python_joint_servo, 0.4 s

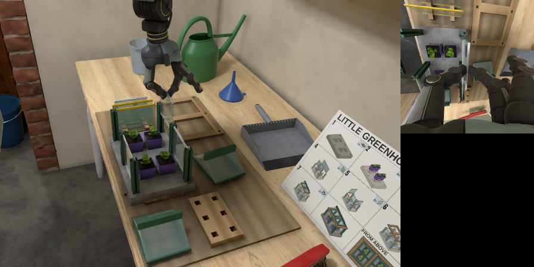R joints -21 30 10 111 -17 32 42, 631 301 244, 15 1 -99, 99 3 15, 0, tips 0 -12 175, 30 96 176, 0 9 177, -30 99 175. Torso joints 570. Base. Camera 339 -653 787, 33 75 -57, 93 -36 6
arm.servo_j([-0.375, 0.530, 0.173, 1.946, -0.294, 0.554, 0.729])
arm.gripper.move(0.000)
arm.move_thumb(0.000, -0.012, 0.175)
arm.move_index(0.030, 0.096, 0.176)
arm.move_middle(0.000, 0.009, 0.177)
arm.move_ring(-0.030, 0.099, 0.175)
torso.move(0.570)
base.move(0.000, 0.000, 0.000)

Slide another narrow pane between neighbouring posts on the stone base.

arm.servo_j([-0.415, 0.614, 0.124, 1.966, -0.330, 0.439, 0.770])
arm.move_thumb(0.000, 0.009, 0.164)
arm.move_middle(0.000, -0.024, 0.157)
